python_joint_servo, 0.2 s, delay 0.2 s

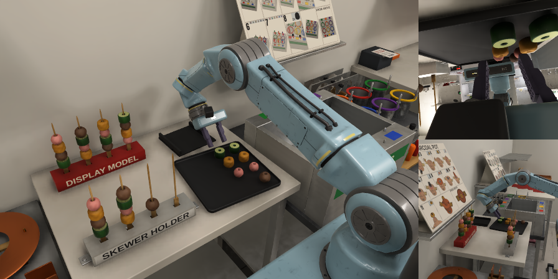R joints -1 67 -6 61 -34 114 -42, 603 -19 60, -65 1 -76, -1 -100 0, 39. Torso joints 575. Base. Camera -94 481 669, 67 -47 -57, -57 -82 0
arm.servo_j([-0.018, 1.164, -0.106, 1.065, -0.589, 1.984, -0.729])
arm.gripper.move(0.039)
torso.move(0.575)
base.move(0.000, 0.000, 0.000)

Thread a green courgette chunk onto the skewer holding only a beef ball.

arm.servo_j([-0.012, 1.171, -0.108, 1.049, -0.599, 1.996, -0.740])
